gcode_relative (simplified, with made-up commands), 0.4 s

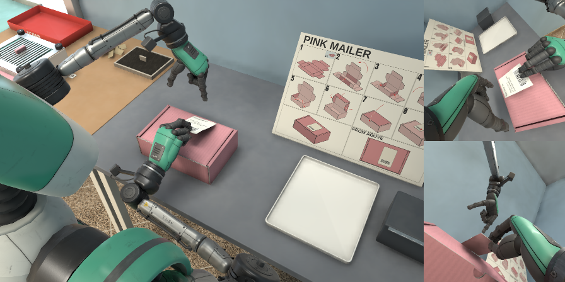R 512 47 126, 94 -9 -32, 33 7 94, 0, tips 15 39 124, 24 50 125, 7 50 125, -10 42 56, -22 42 51. L 606 101 171, -6 24 -97, -19 95 25, 62, tips 15 6 124, 15 -99 126, 7 -43 74, -10 -40 66, -21 -39 60. Base. Camera -6 -403 783, 57 40 -72, 54 -84 -5

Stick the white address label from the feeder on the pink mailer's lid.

T1 G91 G1 X-8.8 Y0.6 Z4.7 A0.0 B0.0 C-0.3 S0.1
T2 G91 G1 X-15.0 Y-0.6 Z-15.7 A0.0 B0.0 C0.0 S62.2
